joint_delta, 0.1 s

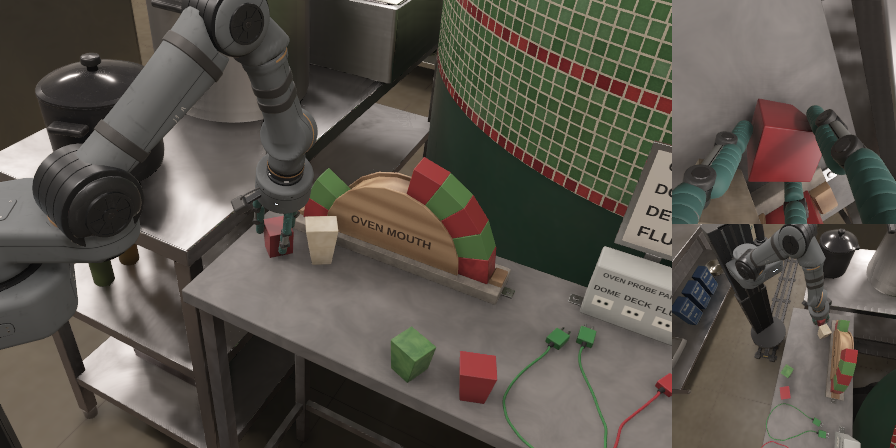R joints 20 -41 45 118 60 23 -104, 520 165 48, 2 34 -94, -84 52 17, 58. Torso joints 936. Base. Camera 243 -755 819, 32 72 -62, 92 -38 3

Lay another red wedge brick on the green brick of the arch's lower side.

R491512481510478505517489 B500500500
